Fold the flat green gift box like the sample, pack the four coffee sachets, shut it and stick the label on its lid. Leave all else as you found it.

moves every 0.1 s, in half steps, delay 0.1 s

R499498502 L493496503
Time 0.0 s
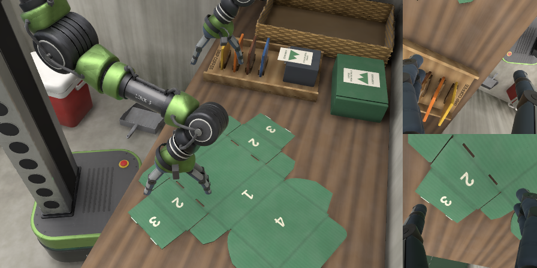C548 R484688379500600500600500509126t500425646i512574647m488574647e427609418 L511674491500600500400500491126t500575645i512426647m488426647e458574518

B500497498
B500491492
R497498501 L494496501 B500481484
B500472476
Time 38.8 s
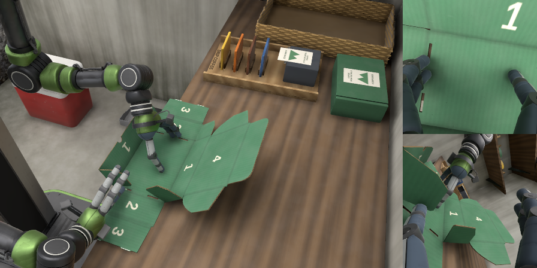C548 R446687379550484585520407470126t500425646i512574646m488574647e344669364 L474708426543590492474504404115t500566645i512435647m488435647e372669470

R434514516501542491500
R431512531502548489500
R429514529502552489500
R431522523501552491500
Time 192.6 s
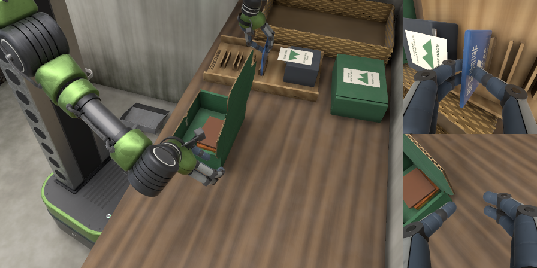C548 R505676388564570532546498411039t500471645i512528647m488528646e416602406 L554687527548587486417550524005t500511645i512490646m488489646e457619537

L464426442492500476500
L456452412492500476500
L454470394495502479500m500505498
L441484395496502485500
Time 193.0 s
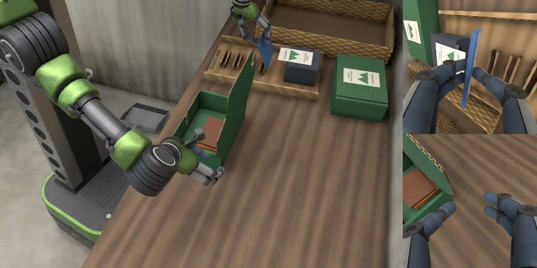C548 R504676388564570532546498411039t500471645i512528647m488528646e416602406 L548674514559579483424562522003t500511645i512491646m488489646e443622536

L424492405495504489500
L403496422496506492500
L390496438497510493500
L382498447498512496500
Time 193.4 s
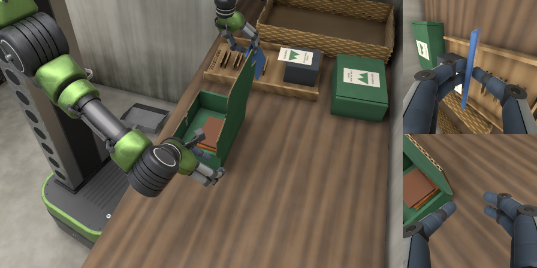C548 R505676388564570532546498411039t500471645i512528647m488528646e416602406 L534673500563575480428566523003t500511645i512491646m488490646e430623538

L381498448498512496500
L386500440498510496500
L398500429498508496500
L421500410496506495500
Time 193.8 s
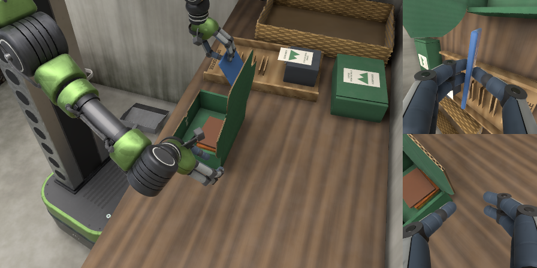C548 R504676388564570532546498411039t500471645i512528647m488528646e416602406 L516673491563574476431568526003t500511645i512491646m488490646e420623543

L441500395496504492500
L457502382496502492500
L468504377496500492500
L474504374496500492500
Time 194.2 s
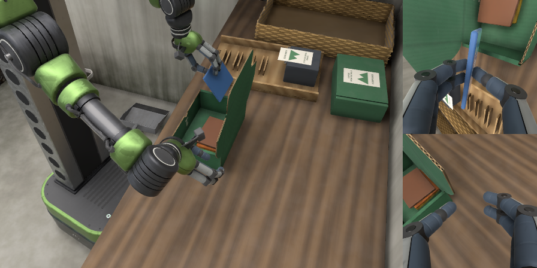C548 R504676388564570532546498411039t500471645i512528647m488528646e416601406 L507673473566570474435571526003t500511645i512491646m488490646e421622547

L476508375494500491500
L474522381494502491500
L478538393496502492500
L491556424
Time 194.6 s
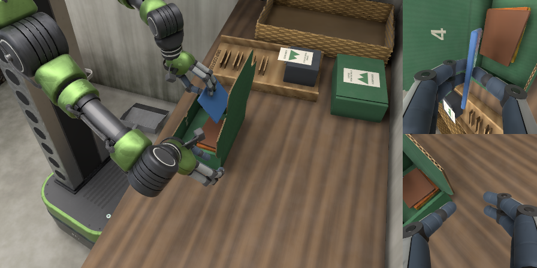C548 R504676388564570532546498411039t500471645i512528647m488528646e416602406 L503676452570566473439575524003t500511645i512491646m488490646e429623538

L509566455500502500500
L514564483501500506500
L511552495502500511500
L504542501i500505499m500506498
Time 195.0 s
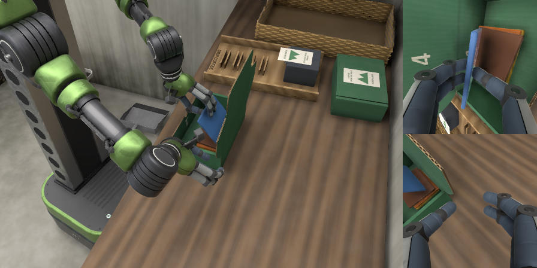C548 R504676388564570532546498411039t500471645i512528647m488528646e416602406 L504687444569567473438574525003t500511645i512491646m488490646e434623529

L501536503
L498532503500502500500
L498528503498500496500
hold
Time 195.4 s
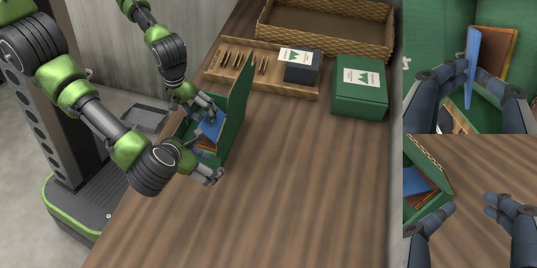C548 R504676388564570532546498411039t500471645i512528647m488528646e416602406 L504693444568568473437573525003t500511645i512491646m488491646e435622528

L499508502499500497500
L499502502
hold
hold
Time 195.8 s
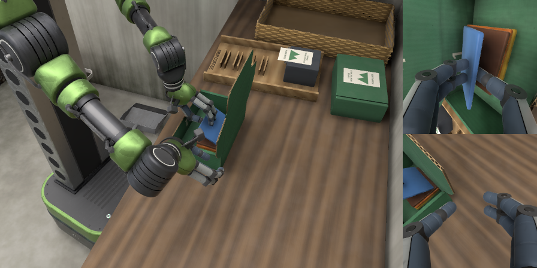C548 R504676388564570532546498411039t500471645i512528647m488528646e416602406 L504694444569567473438574525003t500511645i512491646m488491646e435622528

hold
L499500502
L501500503
hold
L501500503
hold
